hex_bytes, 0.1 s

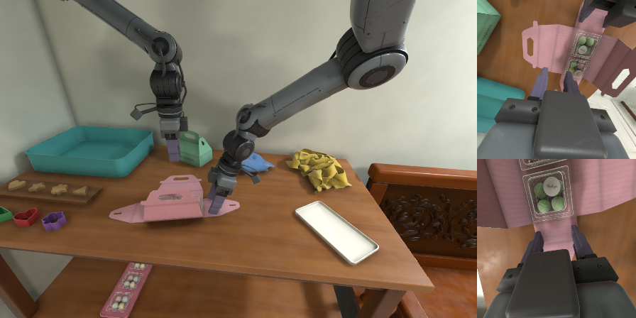R -62 457 541, -34 94 -5, -16 0 99, 57. L -184 322 603, 0 100 0, 15 0 -99, 34. Base. Camera 474, 2 48 88, 100 -4 0

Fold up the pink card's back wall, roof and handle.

8008008008008008006448056E28A77F97EF800B1D800800800
